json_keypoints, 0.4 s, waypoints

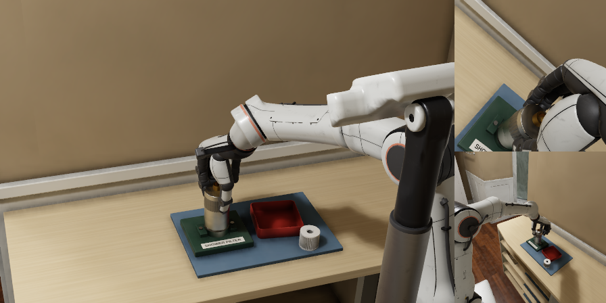R 622 264 124, -1 -1 -100, 97 23 -1, 48, tips 21 32 177, 30 102 178, 5 102 178, -17 95 173, -39 98 155. Base. Camera -756 547 1095, 84 -19 -52, -20 -98 3
{"arm": {"points": [622.9, 265.1, 243.5, 588.9, 255.6, 123.9, 655.4, 271.7, 123.2], "thumb": [20.8, 32.2, 176.5], "index": [29.8, 102.2, 178.0], "middle": [5.2, 101.6, 177.9], "ring": [-17.4, 94.9, 172.9], "little": [-39.3, 98.1, 155.4]}, "base": [0.0, 0.0, 0.000]}

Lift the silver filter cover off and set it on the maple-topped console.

{"arm": {"points": [623.8, 263.2, 244.6, 599.8, 248.4, 125.0, 644.5, 277.6, 124.3], "thumb": [24.9, 67.8, 165.6], "index": [28.9, 81.7, 173.1], "middle": [6.2, 89.7, 174.2], "ring": [-17.5, 94.8, 172.9], "little": [-39.2, 98.6, 155.4]}, "base": [0.0, -0.1, 0.000]}
